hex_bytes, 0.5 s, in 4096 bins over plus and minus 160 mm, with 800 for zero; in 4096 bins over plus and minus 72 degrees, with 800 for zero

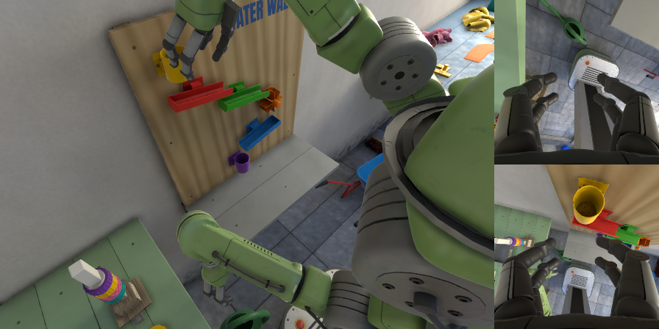R -107 234 467, -36 90 24, 55 0 83, 60, tips 19 -38 146, 18 38 146, -18 38 147, -18 -38 147. L -77 712 206, 16 98 -7, 50 -2 86, 60, tips 19 38 146, 18 -38 146, -18 -38 146, -18 38 147. Base. Camera 1559, -4 76 65, 100 5 0

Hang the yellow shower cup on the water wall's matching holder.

done
